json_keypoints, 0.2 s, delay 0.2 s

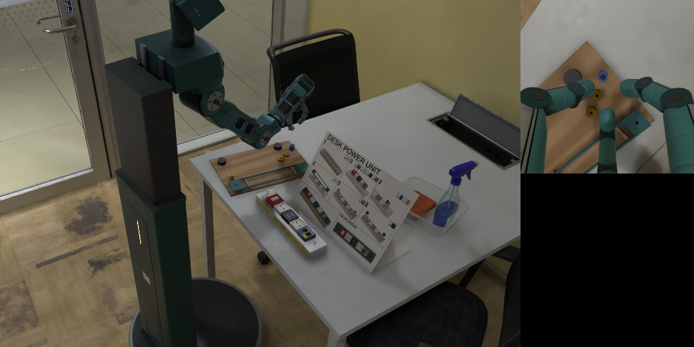R 606 156 145, 23 6 -97, 9 -100 -4, 32, tips 0 -24 153, 21 12 153, -21 12 153. Base. Camera -669 -1160 1323, 51 60 -62, 78 -63 2
{"arm": {"points": [578.5, 148.3, 261.4, 603.9, 181.6, 146.0, 608.5, 129.9, 143.8], "thumb": [0.0, -24.2, 152.7], "index": [21.1, 12.2, 152.6], "middle": [-21.1, 12.2, 152.6]}, "base": [0.0, 0.0, 0.000]}

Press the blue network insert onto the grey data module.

{"arm": {"points": [578.6, 148.4, 254.0, 604.0, 181.7, 138.6, 608.6, 129.9, 136.4], "thumb": [0.0, -24.8, 152.6], "index": [21.5, 12.6, 152.6], "middle": [-21.3, 12.4, 152.7]}}
